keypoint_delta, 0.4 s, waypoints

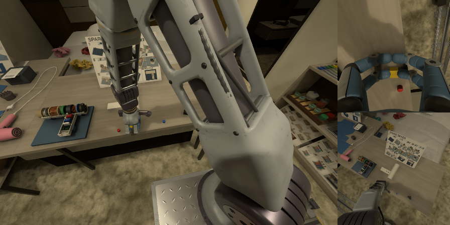R -175 556 346, -7 100 -1, 3 0 -100, 0, tips 19 -10 128, 18 5 127, -18 14 130, -18 -15 130. Base. Camera 559, 0 78 63, 100 0 0

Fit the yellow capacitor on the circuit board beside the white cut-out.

R500495500500500505500500495t500497501i500504502m500496499r500504499
